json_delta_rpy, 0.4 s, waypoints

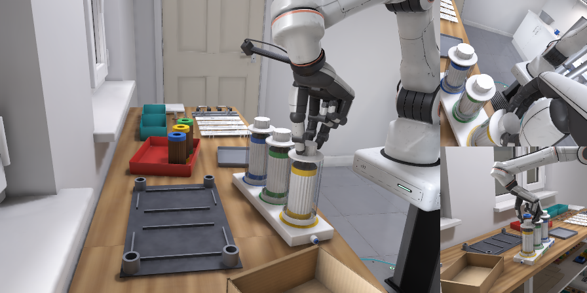R 533 116 227, 0 0 -100, -89 -46 0, 39, tips 20 36 177, 33 96 178, 8 96 178, -15 61 79, -31 59 72. Base. Camera 1004 760 484, -35 -87 -33, -93 37 3

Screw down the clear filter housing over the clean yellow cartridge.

{"arm": {"position": {"x": -0.4, "y": -0.7, "z": 0.7}, "rotation": {"roll": -0.2, "pitch": 0.0, "yaw": 20.8}, "grip": 0.42, "thumb": {"thumb_x": 0.9, "thumb_y": -9.3, "thumb_z": -0.5}, "index": {"index_x": 0.0, "index_y": 9.5, "index_z": 0.0}, "middle": {"middle_x": 0.0, "middle_y": 9.9, "middle_z": 0.0}, "ring": {"ring_x": 0.5, "ring_y": -3.0, "ring_z": 6.5}, "little": {"little_x": 0.5, "little_y": -2.0, "little_z": 4.5}}}
